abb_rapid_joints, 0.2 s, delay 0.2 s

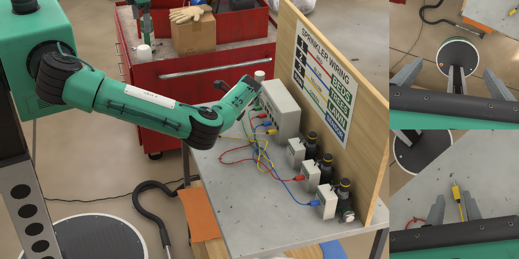R joints 66 32 -85 74 103 -81 -102, 591 -149 61, -38 33 -86, 66 76 0, 34. L joints 101 39 -80 124 -74 99 -93, 430 123 391, 0 0 -100, 0 -100 0, 110. Torso joints 766. Base. Camera -28 -1411 1167, 30 72 -62, 91 -41 -4
T_ROB_R: MoveAbsJ [65.8,32.3,-85.1,73.8,102.7,-81.4,-102.4], vmax, fine, tool0;
T_ROB_R: g_MoveTo 33.8;
T_ROB_L: MoveAbsJ [100.8,39.0,-80.4,124.2,-73.8,98.7,-92.9], vmax, fine, tool0;
T_ROB_L: g_MoveTo 110.0;
Set_torso [766.3];
Set_base [0.0,0.0,0.0];

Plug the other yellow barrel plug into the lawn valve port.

T_ROB_R: MoveAbsJ [65.7,32.1,-85.2,73.7,102.5,-81.5,-102.8], vmax, fine, tool0;
